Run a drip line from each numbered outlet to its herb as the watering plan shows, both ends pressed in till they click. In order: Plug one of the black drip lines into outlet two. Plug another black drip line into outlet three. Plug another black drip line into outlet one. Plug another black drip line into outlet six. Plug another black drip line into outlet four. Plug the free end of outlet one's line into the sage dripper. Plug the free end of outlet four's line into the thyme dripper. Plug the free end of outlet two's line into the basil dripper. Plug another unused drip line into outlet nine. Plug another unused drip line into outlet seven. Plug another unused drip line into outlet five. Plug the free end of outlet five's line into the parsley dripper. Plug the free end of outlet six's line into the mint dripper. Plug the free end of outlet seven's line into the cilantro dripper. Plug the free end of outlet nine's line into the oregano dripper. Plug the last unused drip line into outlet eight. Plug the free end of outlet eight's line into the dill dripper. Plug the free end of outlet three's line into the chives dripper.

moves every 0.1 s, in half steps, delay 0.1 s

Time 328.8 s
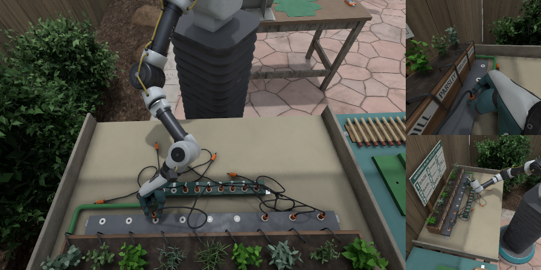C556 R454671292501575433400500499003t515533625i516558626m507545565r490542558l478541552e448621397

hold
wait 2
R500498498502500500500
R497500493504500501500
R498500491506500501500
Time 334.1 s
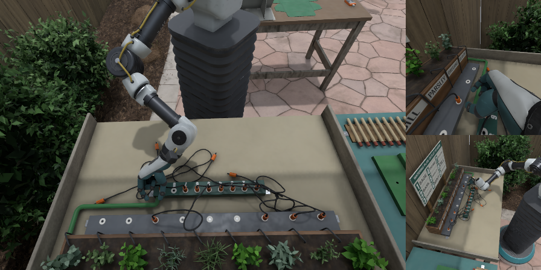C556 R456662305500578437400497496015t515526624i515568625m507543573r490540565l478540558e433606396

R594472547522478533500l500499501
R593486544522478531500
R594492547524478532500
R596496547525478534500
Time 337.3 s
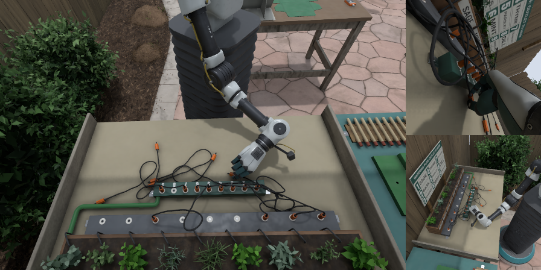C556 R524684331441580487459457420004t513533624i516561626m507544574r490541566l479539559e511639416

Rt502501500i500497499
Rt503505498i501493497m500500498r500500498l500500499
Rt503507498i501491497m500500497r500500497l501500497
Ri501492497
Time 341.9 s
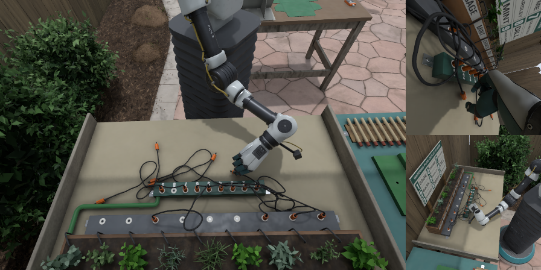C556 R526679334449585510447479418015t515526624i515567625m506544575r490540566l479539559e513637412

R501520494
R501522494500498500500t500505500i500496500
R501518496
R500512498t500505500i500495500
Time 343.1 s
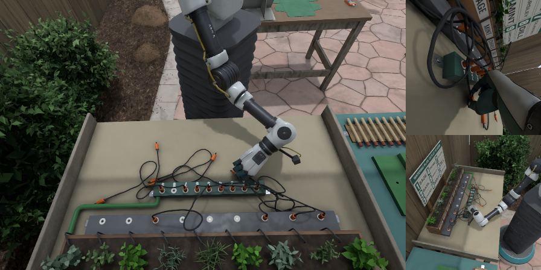C556 R526685332449585510448479417003t514533624i516559626m506544573r490540565l479539559e515635410

Rt502505499i501496499m500500497r500500497l501500497
Rm500500497r500500497
R500496502t502507498i501494498m500500497r500501498l500501499
R503488505t502510497i501490497m500500497r500501498l500501499
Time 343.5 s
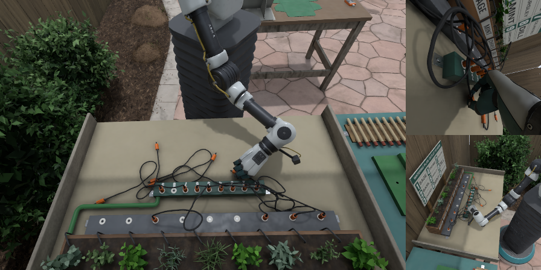C556 R526685332449585510448479417003t514533624i516559626m506544570r490540561l479539555e515635410

R505476507t502507498i501493498m500500497r500501498l500501498
R509462508m500500497
R513454507r500501498l500501499
R518444502l500501499
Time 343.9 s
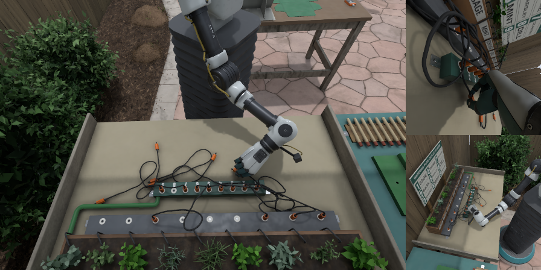C556 R527681333449585510448479417003t515533624i516559626m506544566r490541559l479540553e515635411

R521436496
R522424492498502498500
R521420490495502493500
R514418481487504483500
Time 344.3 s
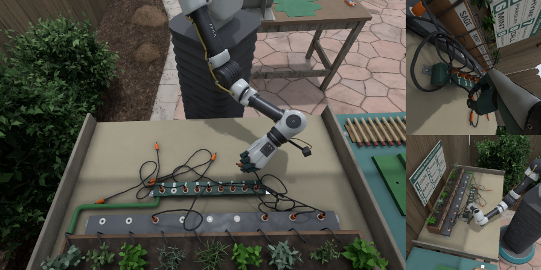C556 R531670332449586510448479417003t515533624i516559626m506544565r490542558l479541552e518634410

R505426477479504473500
R500444471473504466500
R494462470469502463500
R491476467469502463500
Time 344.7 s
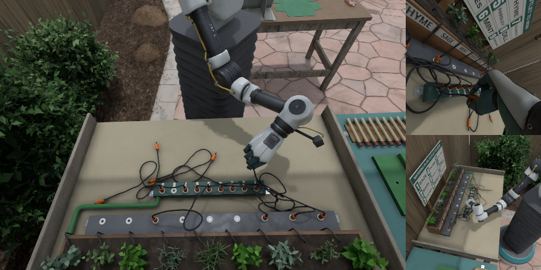C556 R534656327465594500442478421003t515533624i516559626m506544565r490542558l479541552e516633408

R491484467471502463500
R489488467471502461500
R488490469471500461500
R486492468471500461500
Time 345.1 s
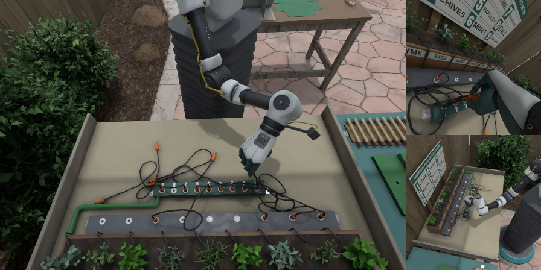C556 R533653319490598481435479427003t515533624i516559626m506544565r490542558l479541552e506636407

R486494468471500461500
R484494468472500459500
R486494470473498462500t501508498i501492497
R490496481483498474500r499501499
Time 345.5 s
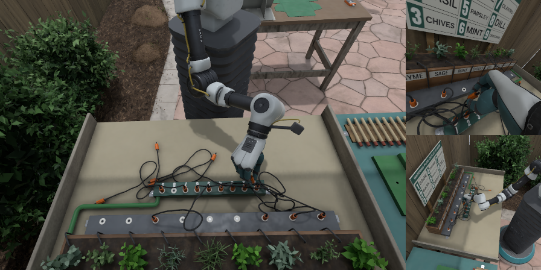C556 R531652311517591462430484430003t515533624i516559626m506544565r490542558l479541552e493638407

Rt501510497i501491497m500500499l500500499
Rt501508498i500493498m500501498
Rm500500499
Rt499498502i499502502m500499510r500498509l501498508
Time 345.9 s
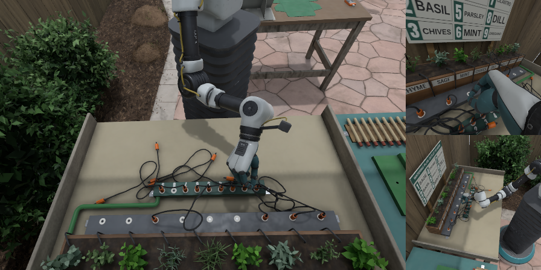C556 R531652308527586456429487431000t516540622i517552623m506545564r490542557l478541552e486639406

Rt500499502i500501502
Rt500501501i500499501
Rt500504500i500496500l500500502
R500496508t500492500i499507500
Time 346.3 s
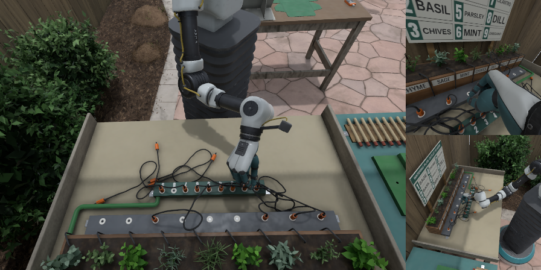C556 R531652308527586456429487431000t515539624i516554626m506543574r490540566l479539559e486639406

R501492523t500486500i499516500
R501492541503502503500t500487500i499515500
R504498558512504511500i499509500
R508508569520508521500
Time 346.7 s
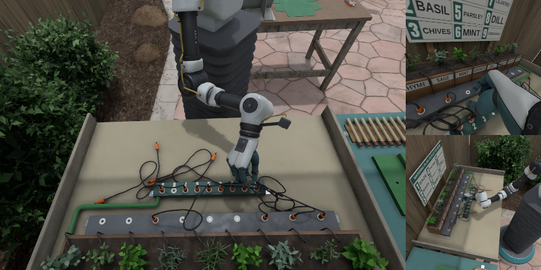C556 R530651312526586457429487431011t515528624i516565626m506544574r490540566l479539560e486640409

R513518574528512531500
R516524577535514538500
R516530577540512541500
R513538572544512542500
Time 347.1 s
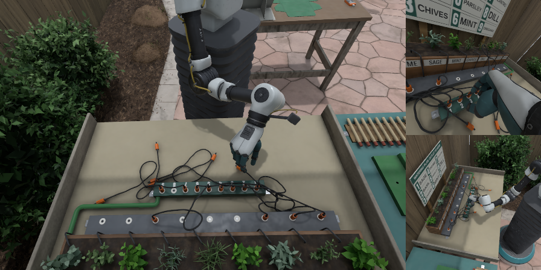C556 R531655327507596471427485434014t515526624i515567626m506544574r490540566l479539560e498642415

R510550559546512543500
R506560538545510538500
R501566515544508532500
R495562493540508523500
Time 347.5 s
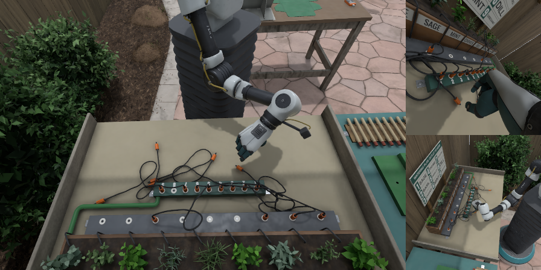C556 R532665340478597502426484435015t515526624i515567626m506544574r490540566l479539560e512639416

R491550484534508513500
R489534485527508506500
R490520492518506502500
R493510496510504500500
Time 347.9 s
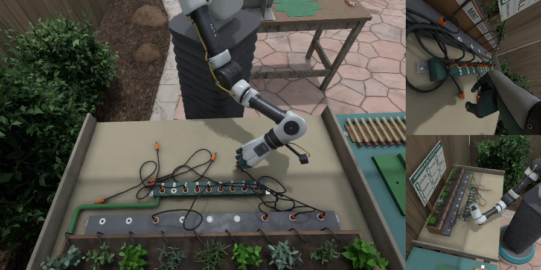C556 R530676338467591527424491436015t515526624i515567626m506544574r490540566l479539560e518632406

hold
hold
R500506500500500500500
R500516498
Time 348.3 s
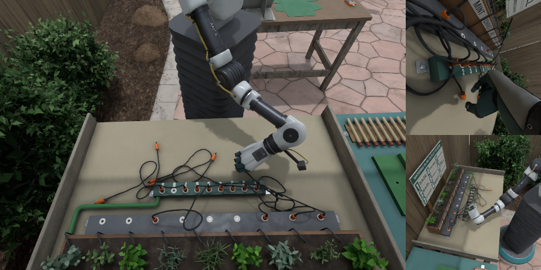C556 R530678338467589532423494437015t515526624i515567626m506544574r490540566l479539560e519630404

R501522496
R501522494t500506500i500494500
R503518497
R500512498i501494500
